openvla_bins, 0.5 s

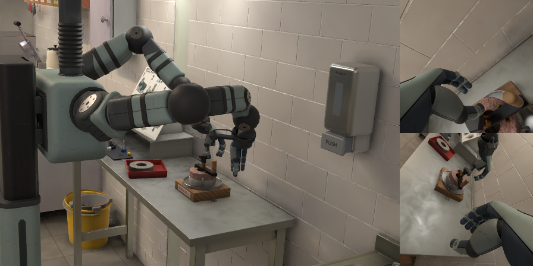R 100 105 1505, -6 97 25, 3 -25 97, 30, tips 12 18 104, 18 60 106, 3 61 105, -10 61 102. L 44 72 1776, -5 97 24, -75 13 -65, 35, tips 17 -19 104, 20 -66 105, 6 -67 105, -8 -34 56. Base. Camera 1394, 5 -97 -25

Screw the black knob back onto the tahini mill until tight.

128 128 128 128 128 128 95 128 128 128 128 128 128 128 128 128 128 128 128 111 124 139 128 125 127 147 125 131 128 128 128 128 128 128 128 128 128 128 128 128 128
